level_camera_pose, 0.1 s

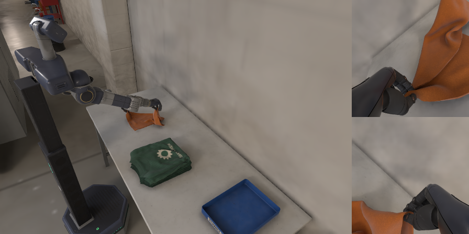R -157 1073 1594, 26 94 24, 68 -35 64, 0, tips 15 41 125, 22 52 126, 2 49 125, -13 47 122, -28 49 109. L -442 1173 1705, 3 100 2, -81 4 -59, 0, tips 18 -47 121, 19 -62 126, 4 -57 125, -13 -52 121, -27 -54 109. Base. Camera 1231, 0 59 81, 100 1 0
R461768649526594524568465564000t500500500i500500500m500500500r500500500l500500500 L390793676503600502419504441000t500500500i500500500m500500500r500500500l500500500 B500500500

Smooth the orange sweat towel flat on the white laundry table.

R462775648526594524568465564000t505536480i497477489m503490495 Lt501476487i500523491m501508497
